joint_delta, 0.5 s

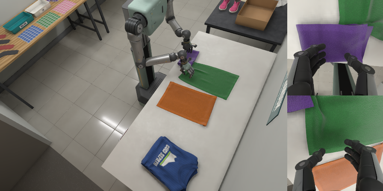R joints 1 10 -32 109 4 -91 31, 464 -84 871, 28 0 -96, 96 -2 28, 52, tips 0 -36 145, 23 33 147, 0 33 147, -23 33 147. L joints -9 20 -37 124 28 -102 105, 346 136 880, 10 1 -100, 2 -100 -1, 49, tips 0 34 145, 23 -33 147, 0 -33 146, -23 -33 147. Torso joints 865. Base. Camera 888 -1089 2266, -39 37 -84, 82 56 -14

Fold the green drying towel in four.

R519474542481489489464499t500501500i500501500m500501499r500500500 L594540434469419491492499t500500500i500500500m500500500r500500500 B500500500
